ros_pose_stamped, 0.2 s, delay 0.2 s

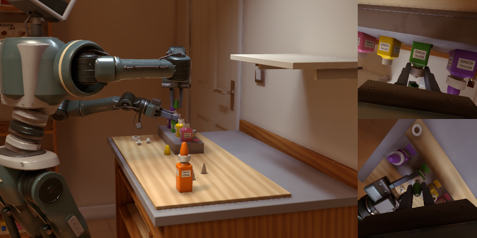R 548 -179 1022, 1 1 -100, 45 -89 -1, 22. L 547 -177 972, 58 -75 -30, 79 61 0, 33. Base. Camera -931 -1433 1320, 75 63 -18, 64 -77 0
right_pose: {position: {x: 0.5480, y: -0.1789, z: 1.0219}, orientation: {x: -0.973, y: -0.229, z: -0.004, w: 0.006}}
right_gripper: {position: 0.0223}
left_pose: {position: {x: 0.5468, y: -0.1775, z: 0.9725}, orientation: {x: 0.356, y: 0.725, z: -0.260, w: 0.530}}
left_gripper: {position: 0.0330}
base: {forward: 0.0000, left: 0.0000, turn_left: 0.000}

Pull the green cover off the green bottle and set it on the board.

right_pose: {position: {x: 0.5483, y: -0.1792, z: 1.0317}, orientation: {x: -0.973, y: -0.229, z: -0.004, w: 0.006}}
right_gripper: {position: 0.0000}
left_pose: {position: {x: 0.5468, y: -0.1776, z: 0.9667}, orientation: {x: 0.357, y: 0.728, z: -0.258, w: 0.525}}
left_gripper: {position: 0.0002}
